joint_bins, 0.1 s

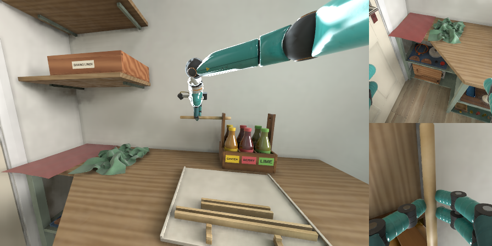R joints 90 72 -82 75 -113 75 -104, 621 -490 233, 38 -44 -81, 55 -60 58, 9, tips 0 -13 145, 12 13 146, -12 13 146. L joints 22 71 27 131 -91 78 -79, 416 295 374, 70 -45 -56, -55 -83 -3, 126, tips 0 75 145, 12 -74 147, -12 -74 147. Torso joints 485. Base. Head -39 9. Camera 181 -58 300, 77 -61 -16, -62 -78 0

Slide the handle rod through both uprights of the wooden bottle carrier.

125 139 128 138 129 126 128 0 128 128 128 128 128 128 128 128 128 128 128 128 128 128 128 128 255 128 128 128 128 128 128 128 128 128 128 128 128 128 128 128
